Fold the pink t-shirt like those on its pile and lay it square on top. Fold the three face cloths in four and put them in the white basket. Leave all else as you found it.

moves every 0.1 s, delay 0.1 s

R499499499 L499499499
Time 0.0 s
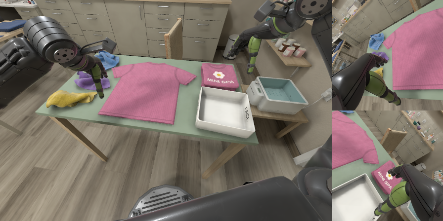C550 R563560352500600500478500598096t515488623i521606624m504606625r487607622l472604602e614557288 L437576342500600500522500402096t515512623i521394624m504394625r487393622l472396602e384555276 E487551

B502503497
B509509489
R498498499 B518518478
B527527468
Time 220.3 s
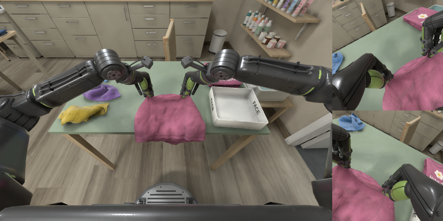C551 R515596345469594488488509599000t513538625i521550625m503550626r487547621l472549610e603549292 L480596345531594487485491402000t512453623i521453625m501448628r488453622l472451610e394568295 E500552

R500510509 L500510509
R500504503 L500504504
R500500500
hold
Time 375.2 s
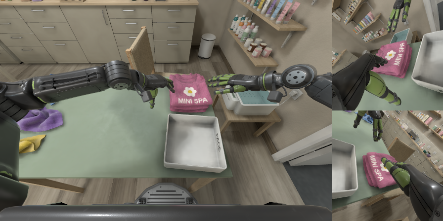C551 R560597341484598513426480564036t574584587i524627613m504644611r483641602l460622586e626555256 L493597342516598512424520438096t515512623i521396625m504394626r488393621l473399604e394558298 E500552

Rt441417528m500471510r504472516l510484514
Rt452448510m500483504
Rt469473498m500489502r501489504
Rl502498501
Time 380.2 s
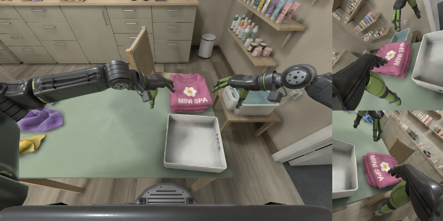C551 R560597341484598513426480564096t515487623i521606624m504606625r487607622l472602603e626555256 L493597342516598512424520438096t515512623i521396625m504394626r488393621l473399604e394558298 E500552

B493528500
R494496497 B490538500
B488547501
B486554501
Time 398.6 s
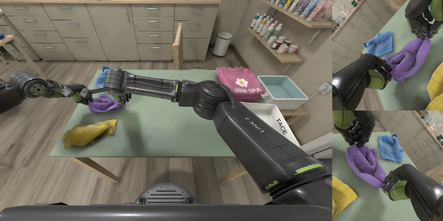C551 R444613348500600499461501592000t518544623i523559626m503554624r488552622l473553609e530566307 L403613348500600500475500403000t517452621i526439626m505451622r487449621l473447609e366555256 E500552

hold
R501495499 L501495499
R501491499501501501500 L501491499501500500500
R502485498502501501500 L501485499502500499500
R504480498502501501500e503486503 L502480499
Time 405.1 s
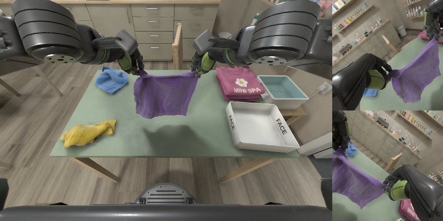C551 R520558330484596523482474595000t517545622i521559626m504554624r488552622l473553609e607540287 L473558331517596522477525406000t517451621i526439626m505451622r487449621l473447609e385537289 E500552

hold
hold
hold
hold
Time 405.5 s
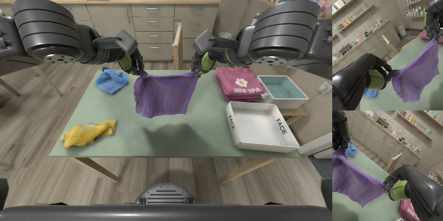C551 R520558330484596523482474595000t517545622i521559626m504554624r488552622l473553609e607540287 L473558331517596522477525406000t517451621i526439626m505451622r487449621l473447609e385537289 E500552

hold
hold
hold
hold
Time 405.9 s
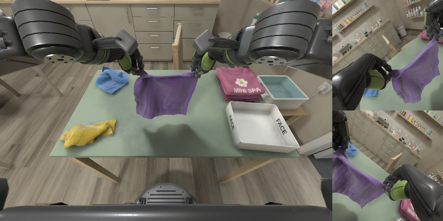C551 R520558330484596523482474595000t517545622i521559626m504554624r488552622l473553609e607540287 L473558331517596522477525406000t517451621i526439626m505451622r487449621l473447609e385537289 E500552

hold
hold
hold
hold
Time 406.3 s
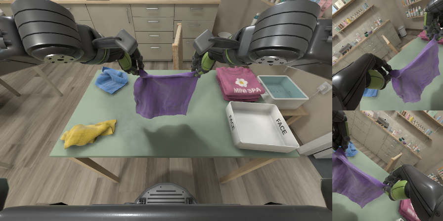C551 R520558330484596523482474595000t517545622i521559626m504554624r488552622l473553609e607540287 L473558331517596522477525406000t517451621i526439626m505451622r487449621l473447609e385537289 E500552

hold
hold
hold
hold
hold
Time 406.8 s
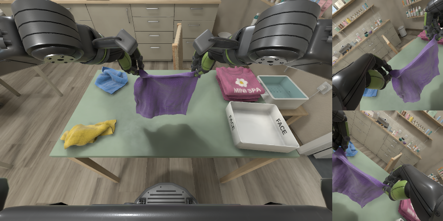C551 R520558330484596523482474595000t517545622i521559626m504554624r488552622l473553609e607540287 L473558331517596522477525406000t517451621i526439626m505451622r487449621l473447609e385537289 E500552

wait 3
R501502496 L500502497
R501505493 L500505494
R501508491 L500509492
R501511491 L499512492501500500500e498503497
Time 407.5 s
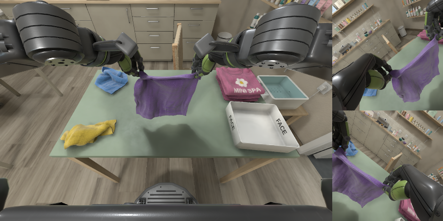C551 R520560329484596523482474595000t517545622i521559626m504554624r488552622l473553609e607540287 L473559330517596522476525406000t517451621i526439626m505451622r487449621l473447609e385537288 E500552

R502514492 L499516493e497505497
R501515495 L499518494
R501516503e502506498 L500519496
R501516510 L500518500500500501500
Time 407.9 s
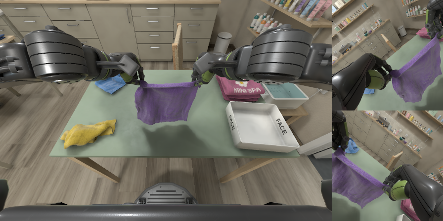C551 R521566326484596523482474595000t517545622i521559626m504554624r488552622l473553609e608543286 L473566328517596523477526406000t517451621i526439626m505451622r487449621l473447609e383540288 E500552

R501516516 L499517508
R501516521500500499500 L500515515499500500500
R500515523499500499500 L500515520
R500515522 L500514522
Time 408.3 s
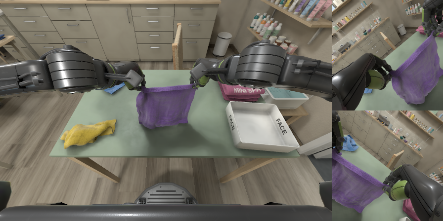C551 R521572332485596523482475595000t517545622i521559626m504554624r488552622l473553609e609547286 L473573330516596522476526406000t517451621i526439626m505451622r487449621l473447609e383545288 E500552

R501516520 L500514522500500500500
R501515518 L500514520499500500500
R501515518500500500500 L500515519e504506504
R501515518499500500500 L500515518
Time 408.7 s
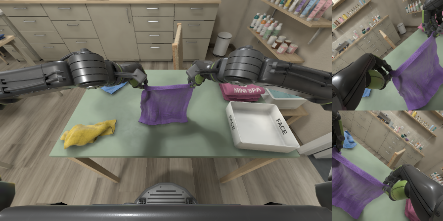C551 R522580342485597521481476595000t517545622i521559626m504554624r488552622l473553609e607551287 L473581341516597520476524406000t517451621i526439626m505451622r487449621l473447609e385549290 E500552

R501516518 L500515518500500500500
R500516518 L500515518
R500515518500500500500e496504504 L500515518499500501500
R501515517499500500500 L500515517
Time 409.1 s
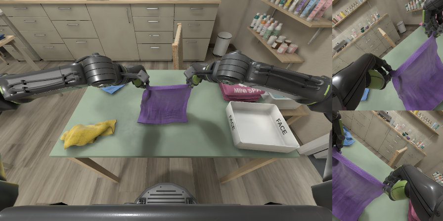C551 R522588351485597520481477596000t517544622i521559626m504554624r488552622l473553609e606555289 L473588349516597520476523406000t517451621i526439626m505451622r487449621l473447609e387552292 E500552

R501515518 L500515517
R501516518 L500515517500500500500
R501516518 L500515518e506504505
R500515518500500500500 L500515518500500500500
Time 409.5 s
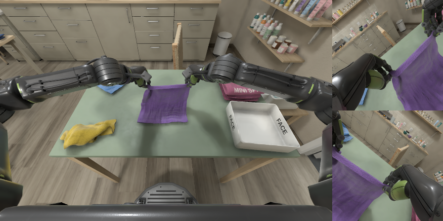C551 R522595359485597519481479596000t517544622i521559626m504554624r488552622l473553609e603557291 L474595357515597518476521405000t517451621i526439626m505451622r487449621l473447609e390555294 E500552

R500515518 L500515518
R501515518 L500516517
R501515518 L500514518
R501515518 L501514518
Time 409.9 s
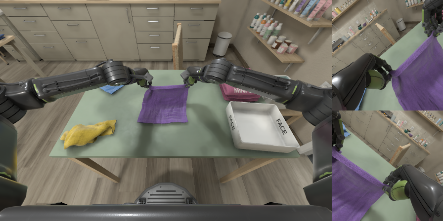C551 R522602366485597518481479596000t517544622i521559626m504554624r488552622l473553609e600561293 L474602365515597518476521405000t517451621i526439626m505451622r487449621l473447609e393558296 E500552

R501515518 L500514518
R501514518 L500514518
R500513516 L500513517
R500513515 L500511515
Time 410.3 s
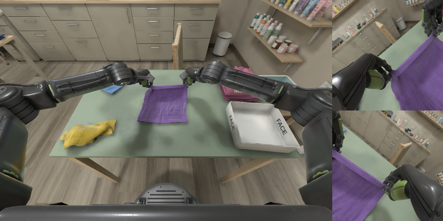C551 R523609375485597518481479596000t517544622i521559626m504554624r488552622l473553609e596564296 L474609373515597518476521405000t517451621i526439626m505451622r487449621l473447609e397562299 E500552

R501511513 L500510513
R501508510 L500508510
R501505507 L500505507
R500504505 L500503505
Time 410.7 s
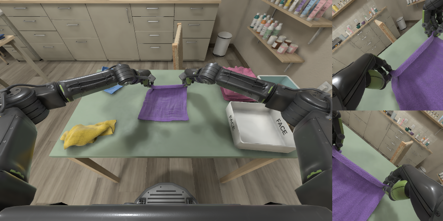C551 R523615382485597518481479596000t517544622i521559626m504554624r488552622l473553609e592567297 L474615380515597518476521405000t517451621i526439626m505451622r487449621l473447609e401564301 E500552

L500501502
R500499500 L499500500
hold
hold
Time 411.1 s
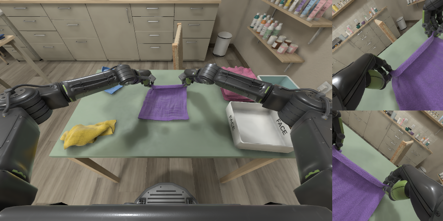C551 R523616384485597519481479596000t517544622i521559626m504554624r488552622l473553609e591567298 L474616382515597518476521405000t517451621i526439626m505451622r487449621l473447609e402565301 E500552

hold
hold
R500496496 L500496496e500496501
R500492493500500499500 L500493493e498495500
R499488488 L499489489e495495498
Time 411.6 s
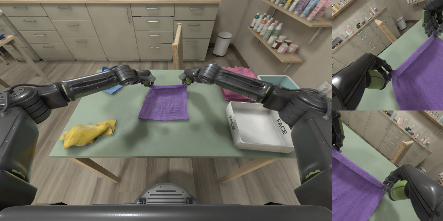C551 R523616383485597519481479596000t517544622i521559626m504554624r488552622l473553609e591567298 L474616381515597518476521405000t517451621i526439626m505451622r487449621l473447609e402564301 E500552

R499486484 L499487486e492494496
R499485481 L499486483499501499500
R499486479499500500500e509491496 L500487481
R499487477 L500488479
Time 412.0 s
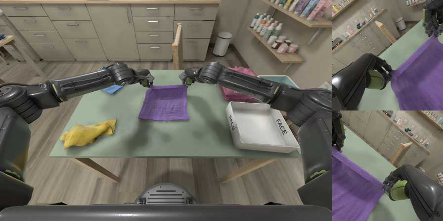C551 R522610376486597519481479596000t517544622i521559626m504554624r488552622l473553609e595565296 L474611375516597517476521405000t517451621i526439626m505451622r487449621l473447609e398562299 E500552

R499489475 L500489478
R499490475 L500491478
R498493475 L500494478
R499499474 L499500477
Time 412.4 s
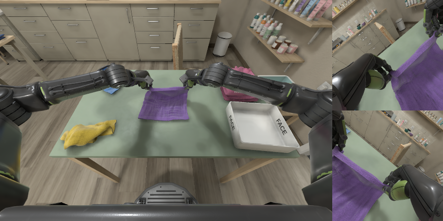C551 R522605366486597518481479596000t517544622i521559626m504554624r488552622l473553609e599563293 L474606366516597517475521405000t517451621i526439626m505451622r487449621l473447609e393561296 E500552

R499504474 L499504477
R500507475 L499506477
R499508476e507503493 L500508478e494502495
R499511476e506503494 L499510479499500501500
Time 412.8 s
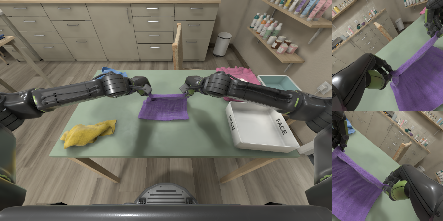C551 R522607356486597518481479596000t517544622i521559626m504554624r488552622l473553609e603565290 L473608358516597517476521405000t517451621i526439626m505451622r487449621l473447609e390562293 E500552

R499512477499500500500 L499511480
R499514479498500500500 L500513481498500500500
R499516481 L500514483
R499516482498499499500 L500514484
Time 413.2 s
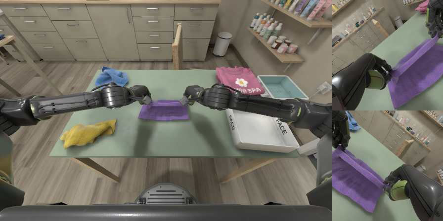C551 R521614346486598517481481596000t517544622i521559626m504554624r488552622l473553609e605567287 L473614348515598515476519405000t517451621i526439626m505451622r487449621l473447609e387564291 E500552

R500514484 L500513486499501501500
R500511489499500500500 L500509490
R500508492 L500506493499500500500
R500503496 L500503496
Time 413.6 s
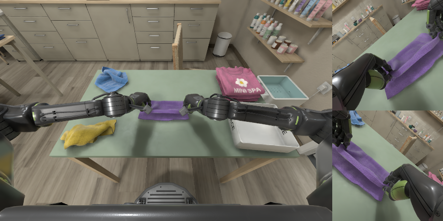C551 R521620340486598515481483597000t517544622i521559626m504554624r488552622l473553609e606571285 L473620343515598514475518405000t517451621i526439626m505451622r487449621l473447609e386567289 E500552

hold
hold
hold
R500502498499500499500 L500502498499500501500
R501506497498500499500 L500506497498500501500
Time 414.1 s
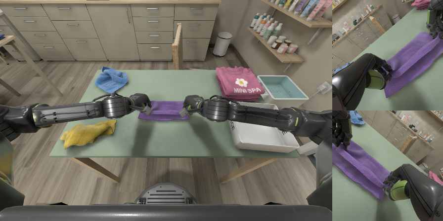C551 R521620340486598515481483597000t517544622i521559626m504554624r488552622l473553609e606571285 L473620343515598514475517405000t517451621i526439626m505451622r487449621l473447609e386568289 E500552

R501507497498500500500 L499508496498500501500
R500506497498500500500 L499507497498500501500
R500503497 L500503498
hold
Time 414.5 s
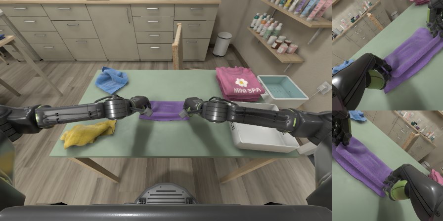C551 R521624339487599511480486597000t517544622i521559626m504554624r488552622l473553609e606572285 L472624342513599511475514404000t516451621i526439626m505451622r487449621l473447609e387569289 E500552

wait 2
Rt502523488i499482493m501496498r500501500l499501500 Lt502482490i494519492m500500499r500499500l499499500
R500499500t500508496i499493497m500503500r499507500l499507501 Lt500498498i495510496m500493501r500492501l500494500
Rt498489501i500505499m500511501r500511500l499514500 Lt499516503i497498499m500489502r500489500l498487500
Rt497482502i499509499m500513501r500515500l500512500 Lt500523504i498494499m500484503r500486500l500484500
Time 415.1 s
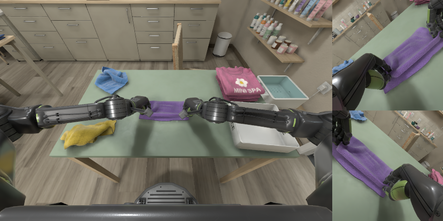C551 R521624338487599511480486597000t518544622i522559626m504555624r488553622l472555609e606572285 L473624342513599511475514404000t515451620i523439626m504450622r487447622l472446609e387569289 E500552

Rt497479502i500509499m500513501 Lt501526504i498493499r500489500
Rt499486501i500506500m500506500l501506500 Lt500516502i498492500m499489502
Rt500495500m500502500 Lt500505501m499493501
Rt501500500 Lt500499500m499494501
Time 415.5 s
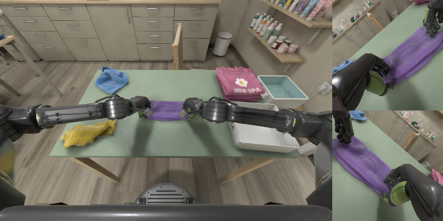C551 R521624339487599511480486597028t515525624i521568625m504569625r488568622l472567609e606572285 L472624342513599510475514404028t515475624i521431625m504435625r487433622l472430609e387569289 E500552

R500499498
R500500497t500504500r500497500l500496500 L499499498i500501500
R501500496t500509499i500498500m500499500 L499500496i501502500
R501499496t501513497i500495499m500498499r500497500 L499500495m501500500
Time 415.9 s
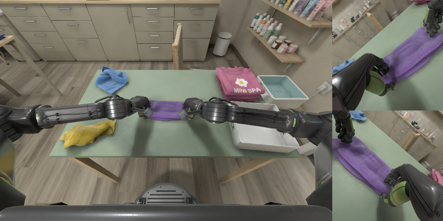C551 R521624338487599511480486597028t515526624i521569625m504569625r488568622l473570609e606572285 L472624341513599511475514404031t515475624i520429625m503430626r487432622l472430609e387569289 E500552

R501499496m500497499r500498500 L500500496i501503500
R501500496t500504499m500498500r500498500l500498500 L500500496m501501500
R501500496t500498501i500500501 L499500496i500503500m500501500
R500500496t499495502i500502501m500500501r500498500 L499499496m500502500
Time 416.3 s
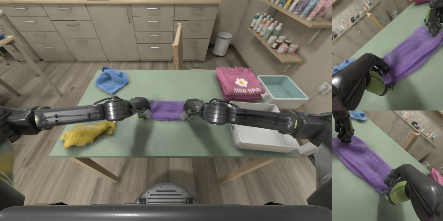C551 R521624337487599512480486597012t516537622i521564624m504566624r488564622l472566609e607573284 L472624340513599511475514404029t515474624i521431626m504430625r487432622l472430609e386569289 E500552

R500499497l500499500 L499499496
R500499498t499491502i500503501m500502501r500505500l500506500
Ri500502500l500506500 Lm500501500
Rm500501500
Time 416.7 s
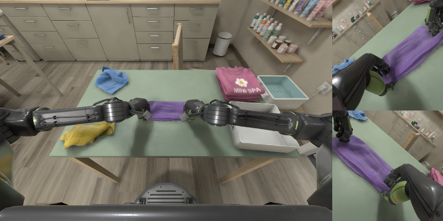C551 R522624336487599511480486597019t515532624i521566625m504567625r488563622l472565609e607573284 L472624339513599511475514404028t515474624i521433626m504432625r487432622l472430609e386569288 E500552

Li500501499
hold
R500496499i500501500 L500496499500501500500i500500499r500499500l500499500
R501488498500499500500 L499489498
R502482497500498500500t500499499m500501500r500501500e505487500 L498482497500501499500i500499500m500499500
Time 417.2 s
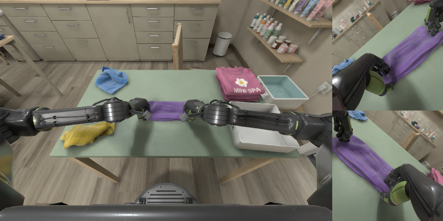C551 R522624336487599511480486597026t515526625i521567625m504568625r488568622l472570609e607573284 L472624339513599510475514404027t515475624i521433625m504432625r487432622l472430609e386569288 E500552

R502480497500498500500 L497480496500502499500i500499501e494485498
R501480496t500499500i500501500l500501500 L497481496500502500500t500501500i500498501r500499500e494486498
R501480497500499500500 L498481497500502500500m500499500
R501484498500498500500 L499484498
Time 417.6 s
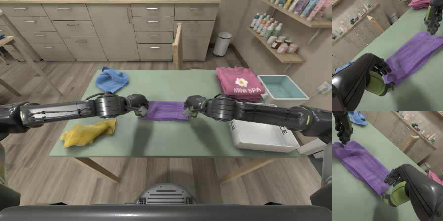C551 R522616335487599511478486597028t514525624i521568625m504569625r488569622l472571609e609567284 L471616338514598510472514405028t515475624i521432625m504432625r487431622l472429609e383564287 E500552

L499491498
hold
R501499499
hold
R500499499
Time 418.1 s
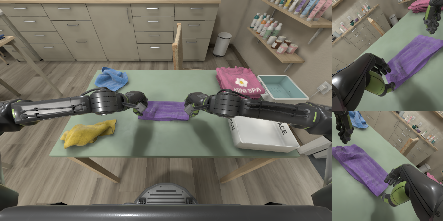C551 R523612334487599511476486596028t514525625i521569625m504569625r488569622l472571609e610565283 L470612337514598510471514405030t515475624i521431625m504431625r487430622l472429609e382562286 E500552

L501499500501501500500
L501499502
L502500502502501500500
L502499503503501499500
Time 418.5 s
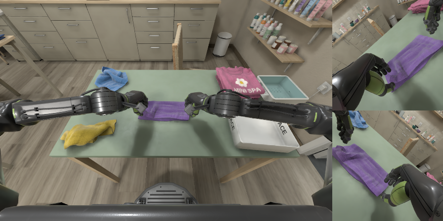C551 R523612334487599511476486596028t514525625i521569625m504569625r488569622l472571609e610565283 L470612338515598510471514406030t515475624i521431625m504431625r487430622l472429609e383562287 E500552

L502499503503502499500
L502499504503502499500
L502500504503502499500
L502500504504502499500l500499500
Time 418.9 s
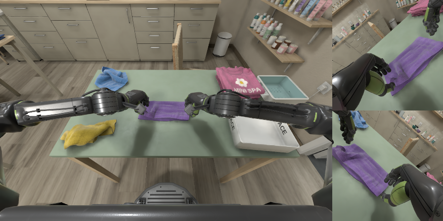C551 R523612334487599511476486596028t514525625i521569625m504569625r488569622l472571609e610565283 L471612340516598514468519407030t515475624i521431625m504431625r487430622l472429609e383563286 E500552

L502500503504502499500
L502499503504502499500
L502499503504502499500
L501500502503502499500
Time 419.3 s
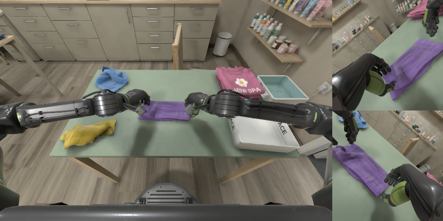C551 R523612334487599511476486596028t514525625i521569625m504569625r488569622l472571609e610565283 L472612342518597519466524409030t515475624i521431625m504431625r487430622l472428609e382565286 E500552

L501500501503502499500
L501500501504503499500
L501500501504503499500
L501501501504502499500
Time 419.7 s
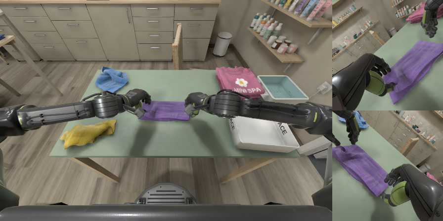C551 R523612334487599511476486596028t514525625i521569625m504569625r488569622l472571609e610565283 L473613343520595523463529411030t515475624i521431625m504431625r487430622l472428609e382566285 E500552

L501501500504502498500
L501501500504502498500
L500501500504502499500
L500501500503502499500t500501500i500499500m500499500r500499500
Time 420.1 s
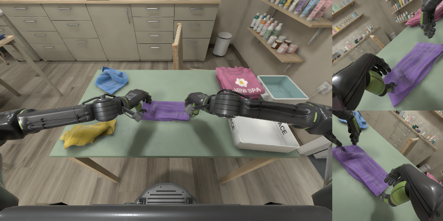C551 R523612334487599511476486596028t514525625i521569625m504569625r488569622l472571609e610565283 L473613344523593527461535415030t515475624i521431625m504431625r487430622l472428609e381568283 E500552

L500501500503502499500
L500501499504502499500
L500502499504502499500
L500504498
